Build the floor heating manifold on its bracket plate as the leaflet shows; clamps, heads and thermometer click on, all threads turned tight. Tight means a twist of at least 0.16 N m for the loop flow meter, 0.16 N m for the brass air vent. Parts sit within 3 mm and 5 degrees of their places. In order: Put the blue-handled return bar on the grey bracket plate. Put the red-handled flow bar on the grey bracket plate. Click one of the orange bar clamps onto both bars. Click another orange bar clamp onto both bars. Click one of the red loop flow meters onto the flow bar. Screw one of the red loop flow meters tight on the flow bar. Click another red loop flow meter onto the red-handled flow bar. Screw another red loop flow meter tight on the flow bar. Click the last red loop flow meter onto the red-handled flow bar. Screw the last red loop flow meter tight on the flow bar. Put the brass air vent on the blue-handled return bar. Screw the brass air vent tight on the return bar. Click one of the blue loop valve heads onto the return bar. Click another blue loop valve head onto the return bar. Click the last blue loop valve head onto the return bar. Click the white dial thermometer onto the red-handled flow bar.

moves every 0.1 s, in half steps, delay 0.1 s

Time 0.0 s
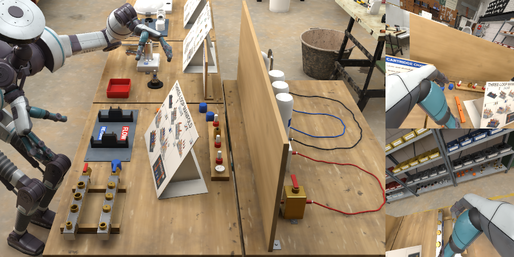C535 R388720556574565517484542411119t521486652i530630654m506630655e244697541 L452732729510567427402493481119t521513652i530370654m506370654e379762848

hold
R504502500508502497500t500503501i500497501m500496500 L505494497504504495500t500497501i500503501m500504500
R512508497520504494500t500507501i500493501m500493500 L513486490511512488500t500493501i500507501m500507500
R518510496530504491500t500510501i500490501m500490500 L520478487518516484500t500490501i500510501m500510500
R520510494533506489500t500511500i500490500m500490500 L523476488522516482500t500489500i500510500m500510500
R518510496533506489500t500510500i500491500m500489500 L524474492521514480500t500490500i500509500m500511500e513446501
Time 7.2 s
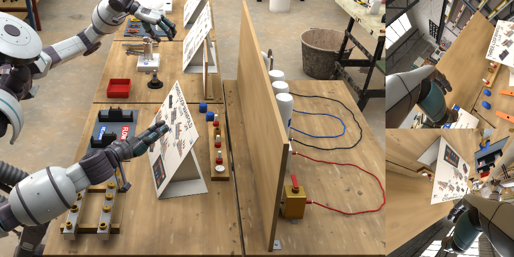C535 R476710555582454534491548587052t521522653i530594655m506594655e333752473 L465712736547588512419537545052t521478653i530406655m506406654e359748805

R526482507556502517500
R526482507557502519500
R526482507555502520500
R526482507553502521500
R522482510553502524500
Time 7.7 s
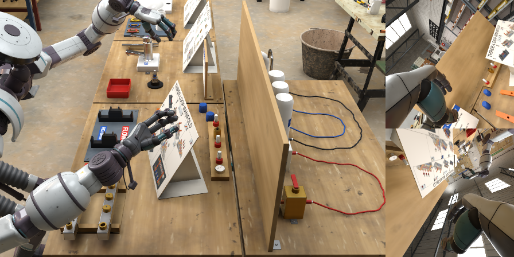C535 R484706555590458508489497599052t521522653i530594655m506594655e342768479 L465712737547588512419537545052t521478653i530406655m506406654e359747805

R518484514550502528500
R515484517548504531500 L500500500
R508484516546506535500
R498486515540506538500
R486488511535510544500e498416478
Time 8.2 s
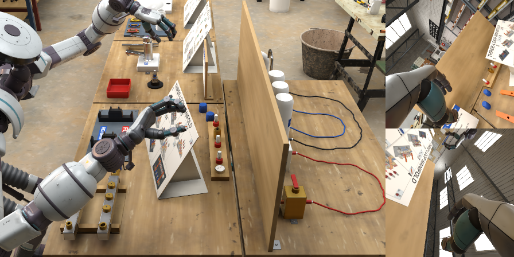C535 R490703558598485491500451587052t521522653i530594655m506594655e349767480 L465712736547588512419537545052t521478653i530406655m506406654e359748805

R476492503526514550500e494418480
R467502497519514554500e491420482
R465510489515514554500
R467516481513514555500
R475520478516514556500
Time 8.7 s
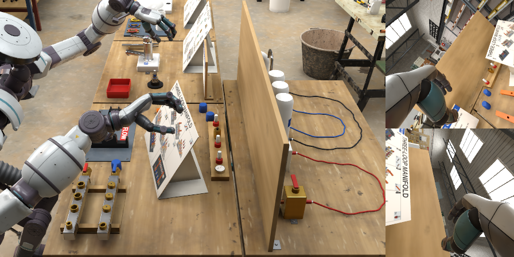C535 R483704558593532481536439571052t521522653i530594655m506594655e348747476 L465712736547588512419537545052t521478653i530406655m506406654e359748805

R483522487518510555500
R487520499518504555500
R489514509516500549500
R490506514514498541500
R490502518512498535500
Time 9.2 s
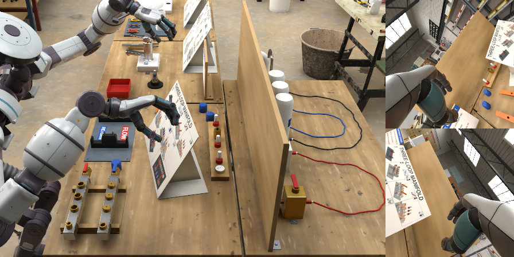C535 R477711556565574484566455560052t521522653i530594655m506594655e358743479 L465712736547588512419537545052t521478653i530406655m506406654e359748804

R490498518510496531500
R494498513507498519500
hold
hold
hold
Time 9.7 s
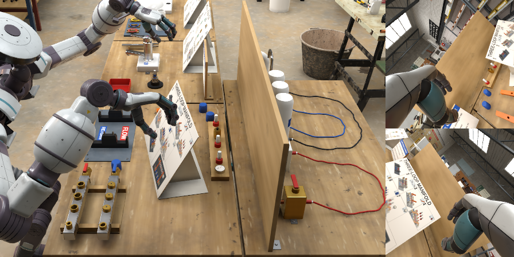C535 R474712560548587491573466558052t521522653i530594655m506594655e368742483 L465712737547588512419537545052t521478653i530406655m506406654e359748805

hold
R502502499 L500502500
Re493494497 Le492494503
hold
Re491488496 L500500500e488490503
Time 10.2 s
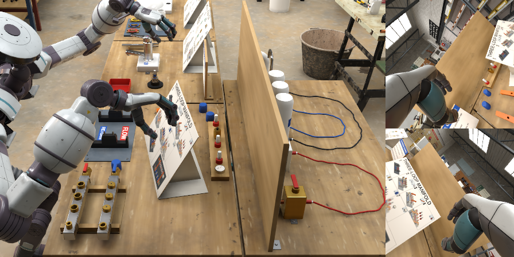C535 R474712559548587491574465558052t521522653i530594655m506594655e367742483 L465712736547587512419537545052t521478653i530406655m506406654e359747805

Re489488497 Le486490504
R500502500e488484496 Le483486503
Re486486497 Le484486505
Re485482495 Le483484503
Re485478495 Le482482504
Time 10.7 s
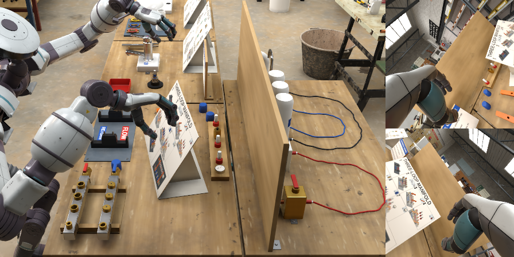C535 R474712559548587491574465558052t521522653i530594655m506594655e364738482 L465712736547587512419537545052t521478653i530406655m506406654e355744806

Re482476494 L500502500e479480504
Re482474494 Le477478505
Re481472496 Le475474506
Re481472496 Le475472506
R500500500500498500500e480468494 Le475470506
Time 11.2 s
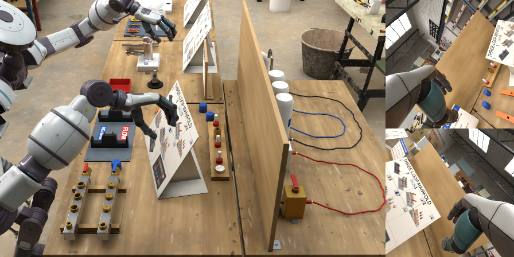C535 R474712559548587491574465558052t521522653i530594655m506594655e360732480 L465712736547588512419537545052t521478653i530406655m506406654e350738807

Re481470496 Le479472504
R500500500500500500500e481470496 Le477470505
Re481468496 L501500502e477468505
Re481468496 L501502502e479470504
R498502501e481468496 Le479468504
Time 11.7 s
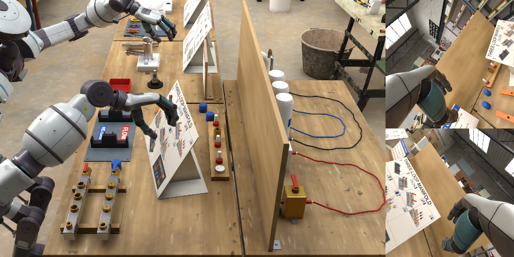C535 R474712559548587491573466559052t521522653i530594655m506594655e355724479 L465713737547587512419537545052t521478653i530406655m506406654e344730808

Re482468497 Le479468504
Re482466497 Le479466504
Re483464496 Le479464504
Re485466498 Le480466503
Re485464498 L500502500e482464502
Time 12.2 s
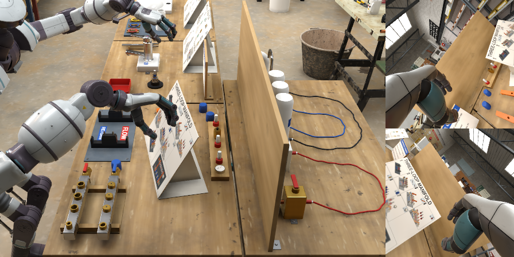C535 R474713559548587491573466559052t521522653i530594655m506594655e350715478 L465713737547587512419537545052t521478653i530406655m506406654e338721809

Re485462498 L502500499e482462502
Re485464498 Le482464502
Re486464500 Le484464501
R500502500e486464500 Le484464501
Re488464500 Le484464501
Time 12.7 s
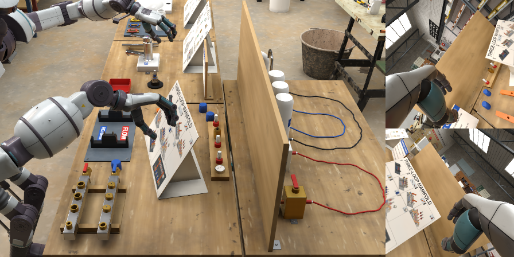C535 R474713559548587491573466559052t521522653i530594655m506594655e346705478 L465713736547587512419537545052t521478653i530406655m506406654e334712809

Re488466500 Le486466500
Re489468502 Le486468497
Re488464503 Le486466497
Re488462503 Le486464497
R498500501e488464503 Le486466497
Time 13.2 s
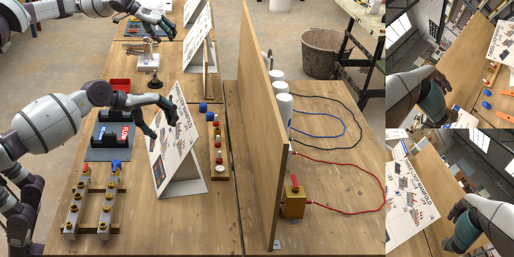C535 R474713559548587491573466559052t521522653i530594655m506594655e343696478 L465713736547587512419537545052t521478653i530406655m506406654e330702809

Re489466505 L500498500e487468494
Re489468505 Le489470493
Re492472505 Le490474495
R499502498e493480504 Le492482495
R500496500e495482503 L500498500e494484494
